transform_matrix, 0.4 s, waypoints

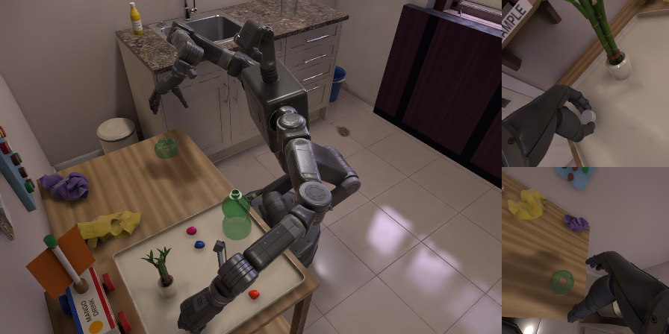R 434 -55 201, 0 0 -100, 100 0 0, 96, tips 15 -12 123, 21 106 124, 4 106 125, -13 107 122, -28 104 102. L 503 684 32, 0 0 -100, -100 0 0, 22, tips 16 -27 124, 24 -64 125, 6 -65 125, -10 -40 61, -21 -39 55. Base. Camera 499 1083 921, -23 -69 -68, -95 32 0
right matrix: 0.001 1.000 -0.003 0.434 1.000 -0.001 -0.002 -0.055 -0.002 -0.003 -1.000 0.201; gripper: 0.096; thumb: 0.015 -0.012 0.123; index: 0.021 0.106 0.124; middle: 0.004 0.106 0.125; ring: -0.013 0.107 0.122; little: -0.028 0.104 0.102
left matrix: 0.001 -1.000 -0.002 0.503 -1.000 -0.001 -0.002 0.684 0.002 0.002 -1.000 0.032; gripper: 0.022; thumb: 0.016 -0.027 0.124; index: 0.024 -0.064 0.125; middle: 0.006 -0.065 0.125; ring: -0.010 -0.040 0.061; little: -0.021 -0.039 0.055
base: 0.000 0.000 0.000

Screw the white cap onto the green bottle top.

right matrix: 0.001 1.000 -0.003 0.434 1.000 -0.001 -0.003 -0.055 -0.003 -0.003 -1.000 0.201
left matrix: -0.003 -1.000 -0.002 0.474 -1.000 0.003 -0.003 0.641 0.003 0.002 -1.000 0.100; gripper: 0.007; thumb: 0.017 -0.050 0.117; index: 0.022 -0.054 0.122; middle: 0.006 -0.053 0.121; ring: -0.010 -0.040 0.058; little: -0.021 -0.040 0.053
